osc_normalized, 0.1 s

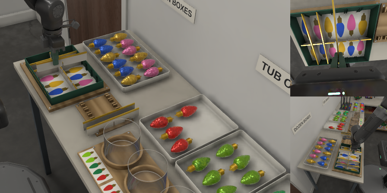R 414 76 860, -6 -1 -100, 0 -100 1, 2. Base. Camera 54 -1092 1722, 42 63 -66, 85 -53 4

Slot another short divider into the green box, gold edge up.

[-0.002, 0.017, -0.015, 0.005, 0.002, 0.001, 1.00, 0.000, 0.000, 0.000]
